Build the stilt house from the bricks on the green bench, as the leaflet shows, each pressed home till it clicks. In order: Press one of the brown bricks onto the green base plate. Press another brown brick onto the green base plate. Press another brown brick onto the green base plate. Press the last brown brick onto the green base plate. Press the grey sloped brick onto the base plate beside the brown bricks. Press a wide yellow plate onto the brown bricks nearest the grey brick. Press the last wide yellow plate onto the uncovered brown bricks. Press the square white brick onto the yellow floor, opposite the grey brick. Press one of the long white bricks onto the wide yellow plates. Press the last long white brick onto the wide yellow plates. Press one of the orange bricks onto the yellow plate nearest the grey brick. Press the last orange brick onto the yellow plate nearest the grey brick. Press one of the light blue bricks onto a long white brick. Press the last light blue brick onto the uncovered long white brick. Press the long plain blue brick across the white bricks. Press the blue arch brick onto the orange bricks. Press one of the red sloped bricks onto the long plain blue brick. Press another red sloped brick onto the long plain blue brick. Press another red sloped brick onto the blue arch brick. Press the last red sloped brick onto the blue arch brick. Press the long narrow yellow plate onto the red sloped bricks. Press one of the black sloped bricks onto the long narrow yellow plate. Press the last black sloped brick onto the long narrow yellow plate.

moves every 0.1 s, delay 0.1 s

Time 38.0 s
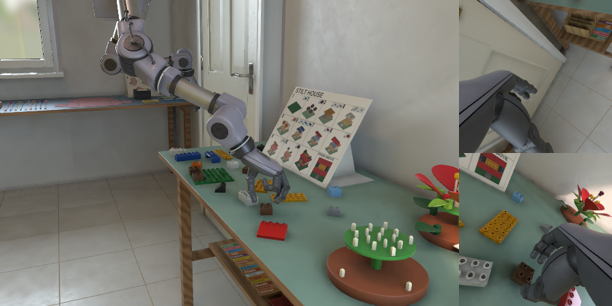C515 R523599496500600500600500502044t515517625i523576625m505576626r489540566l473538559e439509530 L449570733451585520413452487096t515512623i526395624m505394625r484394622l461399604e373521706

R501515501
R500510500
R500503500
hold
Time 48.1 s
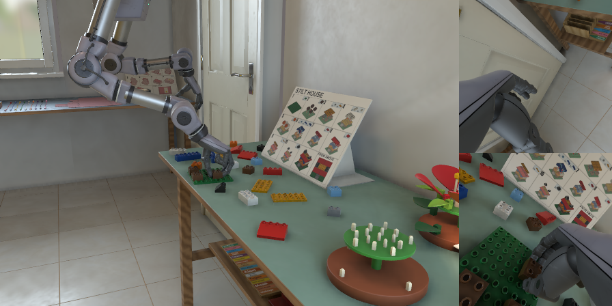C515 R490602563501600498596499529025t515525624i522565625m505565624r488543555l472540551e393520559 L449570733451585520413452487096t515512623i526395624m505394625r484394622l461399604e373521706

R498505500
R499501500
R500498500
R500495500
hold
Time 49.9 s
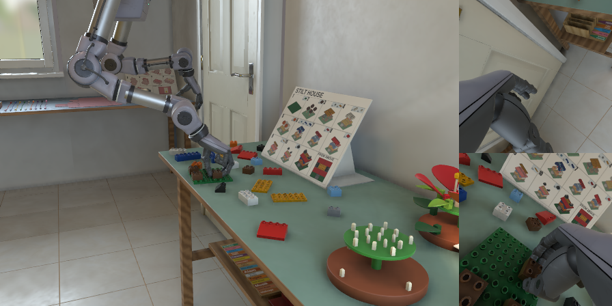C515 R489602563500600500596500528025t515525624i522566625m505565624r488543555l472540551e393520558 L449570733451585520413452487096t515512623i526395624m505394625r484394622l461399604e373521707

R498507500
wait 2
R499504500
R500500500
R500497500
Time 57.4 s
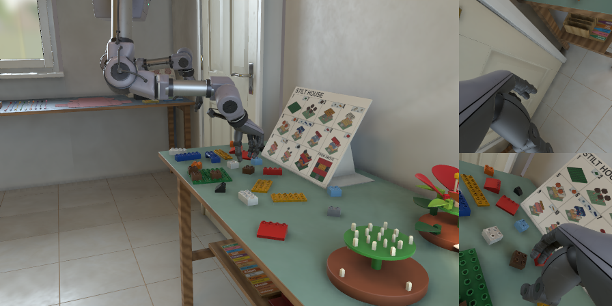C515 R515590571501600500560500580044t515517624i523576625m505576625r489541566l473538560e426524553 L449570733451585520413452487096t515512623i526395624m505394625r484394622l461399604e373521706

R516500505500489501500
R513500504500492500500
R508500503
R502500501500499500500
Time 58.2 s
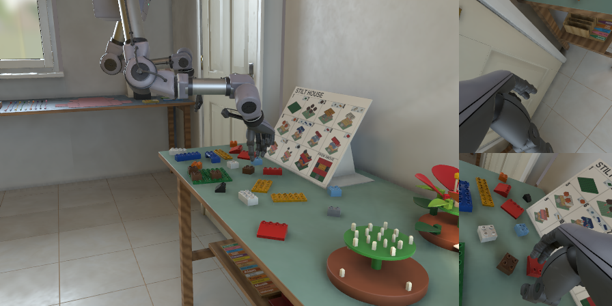C515 R522590573500600500547500588044t515517624i523576625m505576625r489541566l473538560e434524556 L449570733451585520413452487096t515512623i526395624m505394625r484394622l461399604e373521707

R487513514
R486516515
R489517512
R494517507500501500500
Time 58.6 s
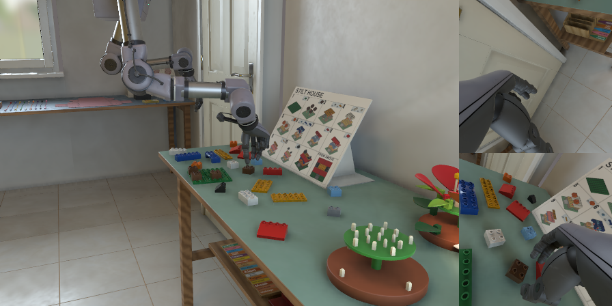C515 R517596579500600500547500588044t515517624i523576625m505576625r489541566l473538560e431526562 L449570733451585520413452487096t515512623i526395624m505394625r484394622l461399604e373521706

R497517502
R499516500
R500509500
hold
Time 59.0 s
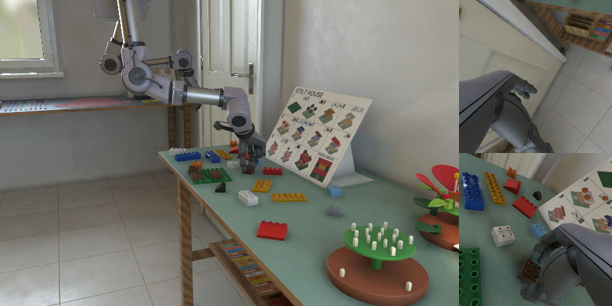C515 R516603580500600500548500588044t515517624i523576625m505576625r489541566l473538560e431527564 L449570733451585520413452487096t515512623i526395624m505394625r484394622l461399604e373521707

R500500500
hold
Rt500501500i500499500m500499500
R501500500t500505500i500495500m500495500
hold
R501500501i500496500m500495500
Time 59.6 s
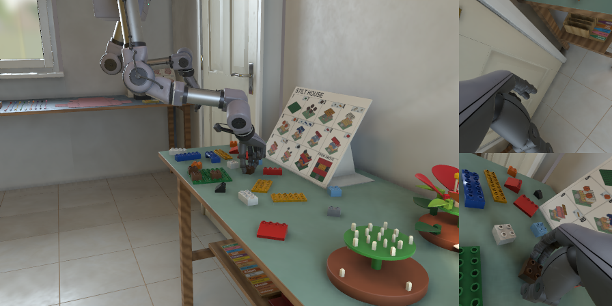C515 R516603580500600500548500588039t515520624i523573625m505573625r489541566l473538560e432527564 L449570733451585520413452487096t515512623i526395624m505394625r484394622l461399604e373521707

Rt500503500i500496500m500495500
R500500500t500503500i500496500m500495500
Rt500503500i500496500m500495500
Rt500500501i500496500m500498500
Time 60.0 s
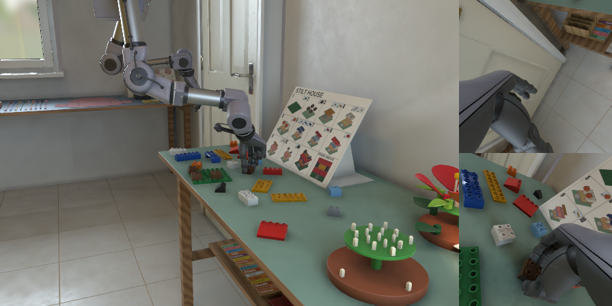C515 R516603581500600500548500588030t515523624i522569625m505568625r489541566l473538560e432527564 L449570733451585520413452487096t515512623i526395624m505394625r484394622l461399604e373521707

R500498500t500499500i500495500m500501500
R500492500t500508498i500497499m500496498
R499487500t502524493i499492497m500489496r500500498l500500498
R498485500500501500500t504537486i499485494m500483493r500500497
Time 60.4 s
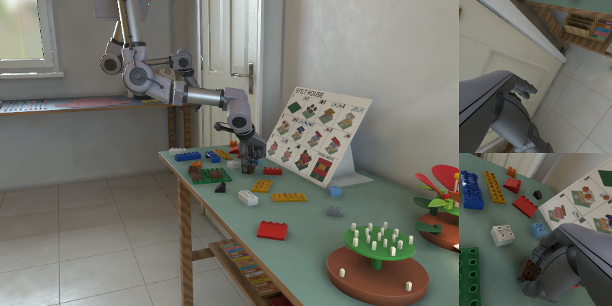C515 R516600581500600500548500588028t515523624i522566625m505566625r489541566l473538560e430527563 L449570733451585520413452487096t515512623i526395624m505394625r484394622l461399604e373521707

R495486500500503500500t504538485i499482494m500482492l500500497
R489488499500507500500m500481492r500500497
R484492499501510500500i498481494r500500497l500500498
R480495498501514500500l500500498
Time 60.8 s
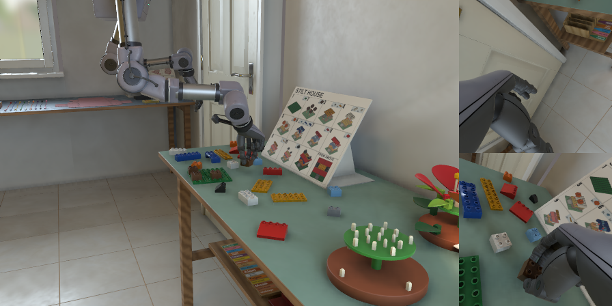C515 R513595580500600500554500584025t515526624i522566625m505566625r489541562l473538556e423527561 L449570733451585520413452487096t515512623i526395624m505394625r484394622l461399604e373521707

R479496498500516500500r500500497l500500498
R479496498500517500500
R480496499500517500500r500501497l500501498
R480497498500518500500
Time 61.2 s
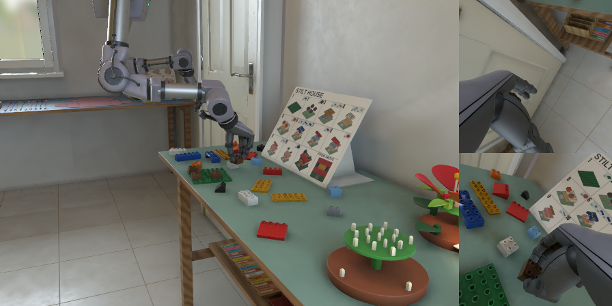C515 R504593580500600500572500569025t514525624i522566625m505566625r488541559l473538554e408526562 L449570733451585520413452487096t515512623i526395624m505394625r484394622l461399604e373521707

R481498498501518500500
R480498499501517500500t506537485r500501499l500501498
R480498498500517500500
R480498498500517500500
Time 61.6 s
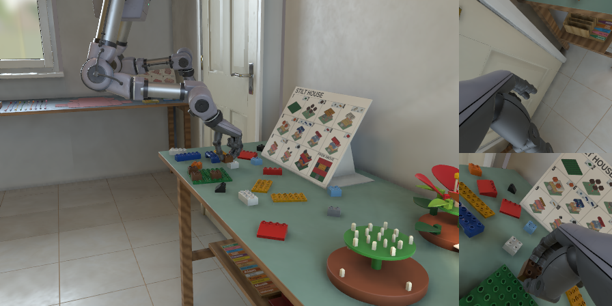C515 R496592579500600501587499548025t515525624i522566625m505566625r488542557l472539552e396524566 L449570733451585520413452487096t515512623i526395624m505394625r484394622l461399604e373521707

R479499498500516500500
R481500499500512500500
R483502499500509500500
R489506499500506500500
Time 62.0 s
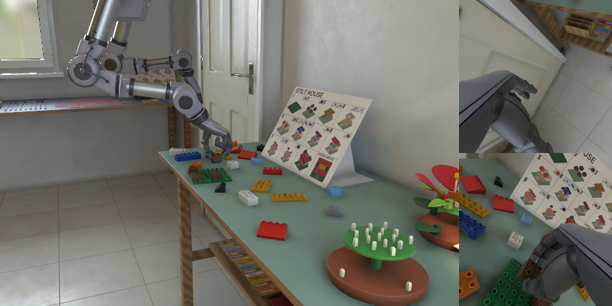C515 R487591579501600502596499529025t515525624i522566625m505565625r488542556l472540551e386521572 L449570733451585520413452487096t515512623i526395624m505394625r484394622l461399604e373521707

R493508499500504500500
R497506500
hold
hold
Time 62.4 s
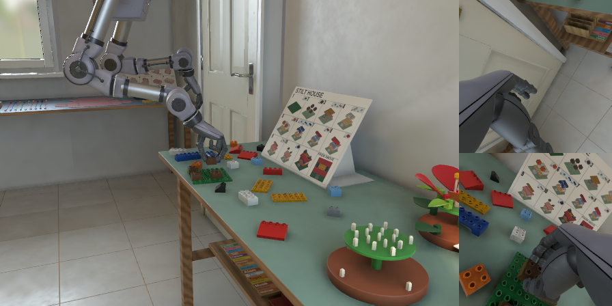C515 R484594579501600502597499524025t515525624i522566625m505565625r488542556l472540551e385520573 L449570733451585520413452487096t515512623i526395624m505394625r484394622l461399604e373521707

hold
R501506501498498500500
R501512502498496500500
R501513502
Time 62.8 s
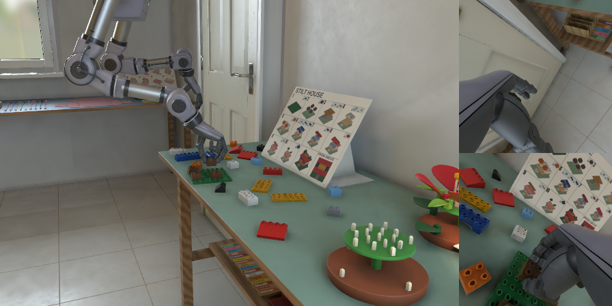C515 R485596579501600500596500527025t515525624i522566625m505565625r488542556l472540551e386521574 L449570733451585520413452487096t515512623i526395624m505394625r484394622l461399604e373521707

R500510500499499500500
R500507500
R500504500
R501503499
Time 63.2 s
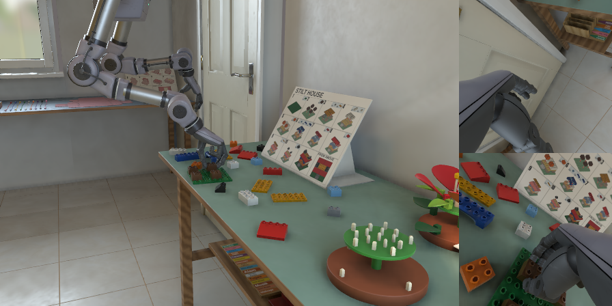C515 R485600579500600499596500528025t515525624i522566625m505565625r488542556l472540551e387522575 L449570733451585520413452487096t515512623i526395624m505394625r484394622l461399604e373521707

R501503499
R501504500
R500505500
R499507500
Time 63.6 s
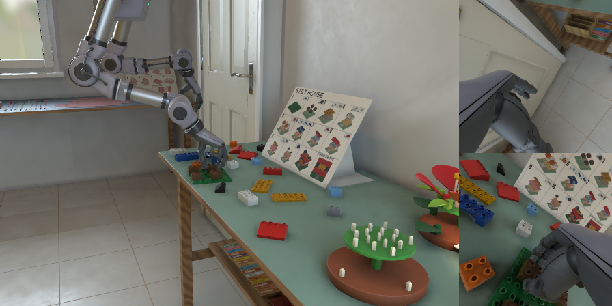C515 R485601579501600499596500528025t516525624i522566625m505565625r488542556l472540551e388522575 L449570733451585520413452487096t515512623i526395624m505394625r484394622l461399604e373521707

R498509501t504538484i499482494r500501499l500501499
R498510501
R497511500
hold
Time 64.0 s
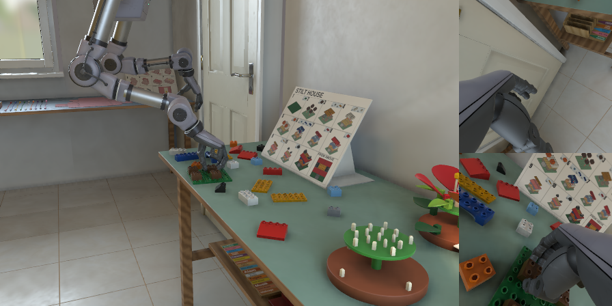C515 R485602579501600499596499528025t516525624i522565625m505565624r488543556l472541550e388522575 L449570733451585520413452487096t515512623i526395624m505394625r484394622l461399604e373521706

hold
hold
R499505500t501520494i499491497m500491497
R500501500t499500500i500499500m500499500
R500500500t500499500i500501500m500501500
